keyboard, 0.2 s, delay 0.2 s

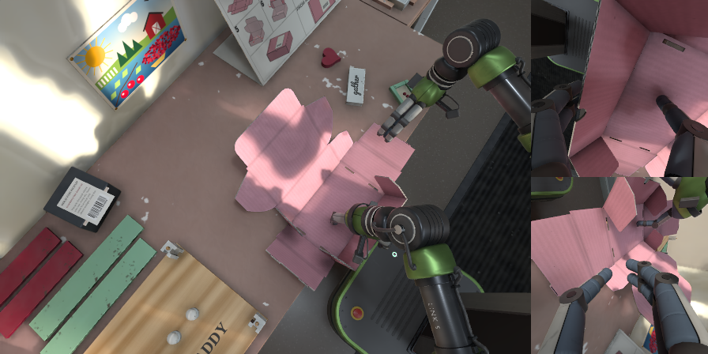R 268 726 352, -60 59 -53, -42 -80 -42, 20, tips 0 -19 150, 12 18 151, -12 18 151. L 194 796 129, 11 99 1, -91 9 40, 100, tips 0 61 145, 12 -56 147, -12 -56 147. Base. Camera 826, -3 95 32, 100 3 0

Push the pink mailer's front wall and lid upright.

R> a20 r3 w13 k10 e8 l3 z106 thumb 0 -1 -1 index 0 6 -2 middle 0 6 -2 L> a10 r1 w10 x5 thumb 0 -1 0
